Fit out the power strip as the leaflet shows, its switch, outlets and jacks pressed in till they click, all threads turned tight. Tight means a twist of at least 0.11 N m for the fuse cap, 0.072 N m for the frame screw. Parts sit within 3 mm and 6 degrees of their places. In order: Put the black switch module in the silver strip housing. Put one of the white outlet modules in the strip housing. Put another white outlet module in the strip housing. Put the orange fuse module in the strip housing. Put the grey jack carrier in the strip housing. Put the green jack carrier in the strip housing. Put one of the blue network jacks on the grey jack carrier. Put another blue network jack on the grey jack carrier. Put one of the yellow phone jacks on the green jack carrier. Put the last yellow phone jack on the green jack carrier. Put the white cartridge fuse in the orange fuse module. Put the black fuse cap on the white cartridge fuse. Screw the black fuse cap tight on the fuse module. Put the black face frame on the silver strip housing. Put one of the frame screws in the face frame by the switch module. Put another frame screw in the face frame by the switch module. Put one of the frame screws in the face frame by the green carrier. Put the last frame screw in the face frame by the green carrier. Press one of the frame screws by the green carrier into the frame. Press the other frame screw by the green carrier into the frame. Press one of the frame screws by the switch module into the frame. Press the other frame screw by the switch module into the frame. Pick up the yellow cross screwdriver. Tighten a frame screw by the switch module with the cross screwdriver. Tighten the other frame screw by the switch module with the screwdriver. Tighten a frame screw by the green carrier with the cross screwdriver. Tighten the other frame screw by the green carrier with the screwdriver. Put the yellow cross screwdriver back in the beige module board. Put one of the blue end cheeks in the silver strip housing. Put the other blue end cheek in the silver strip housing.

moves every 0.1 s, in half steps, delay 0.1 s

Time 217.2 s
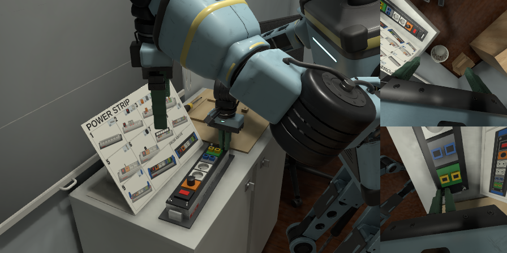C530 R526674511500600500413500550008e555613581 L486577396500600501500501400110e538555351

hold
hold
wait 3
R500500500507500495500
R499500502513500491500
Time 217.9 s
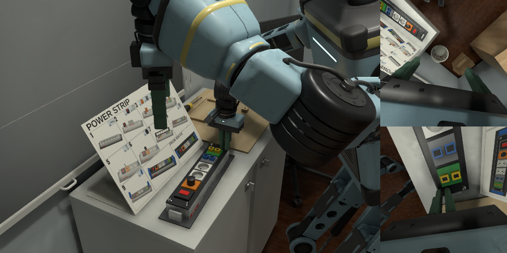C530 R526674511500600500413500550008e555613581 L486577396500600501500501400110e538555351

hold
R500500500
R502502501502500501500
R500506500
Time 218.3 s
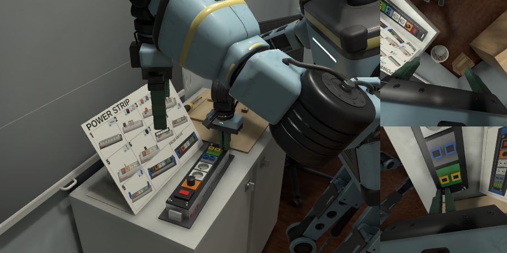C530 R526674511504600506413500550008e553614578 L485577396500600501500501400110e538555351

R501506498
R500506500
hold
hold
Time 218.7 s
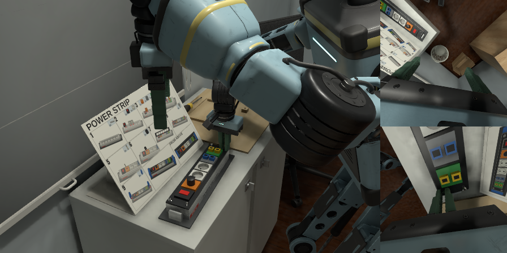C530 R526675511503600507413499550008e553614578 L486577396500600501500501400110e538555351

R500504500498516499500
R500502500499532497500
R500502500501536498500
R500502500500536500500
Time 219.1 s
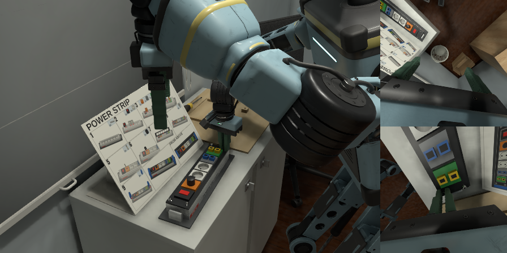C530 R526675511505600506422500562008e553615578 L486577396500600501500501400110e538555351

R500502500500538500500
R500502500500536500500
R500500500500522500500e501498503
R500500500500506500506
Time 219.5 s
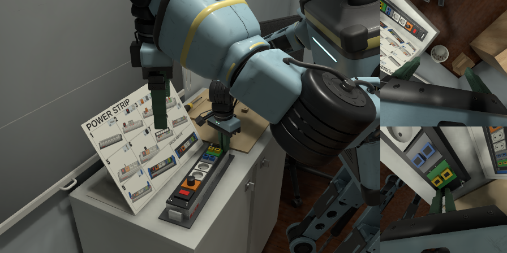C530 R526675511507600505440500580008e554617578 L486577396500600501500501400110e538555351

hold
hold
hold
R500498500
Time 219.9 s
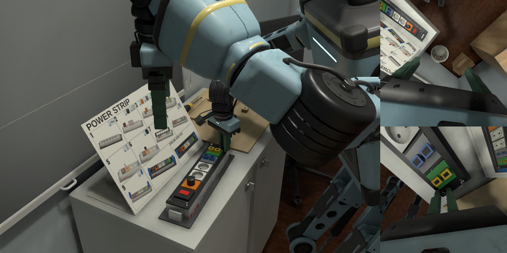C530 R526675511507600505441500581014e554616578 L486577396500600501500501400110e538555351

R497488501499488502500
R493480505496476503500
R484486510496470505500
R475496515496468505500
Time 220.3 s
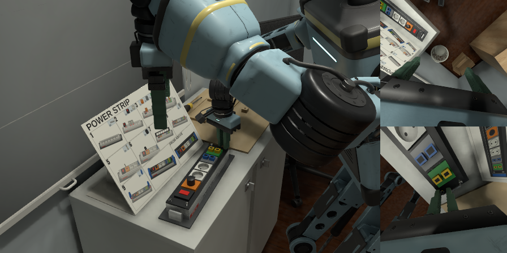C530 R525672512505600504432500573014e554615579 L486577396500600501500501400110e538555351

R469500518496466503500
R469500518496468503500
R475500515496472503500
R480500513496478503500
